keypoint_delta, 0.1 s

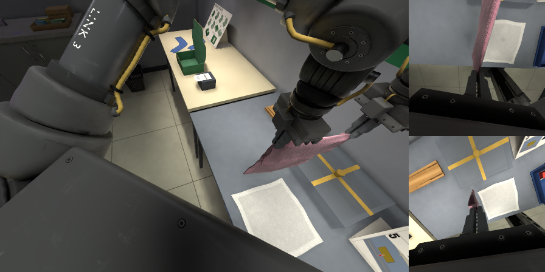R 413 318 241, 0 100 0, 15 -1 -99, 4. L 196 319 208, 0 100 0, 15 0 -99, 4. Base. Head 25 54. Camera 682, 0 81 58, 100 0 0

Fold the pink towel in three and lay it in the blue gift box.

R502500497501500496499500505 L502500498498500504499500496 B494500467
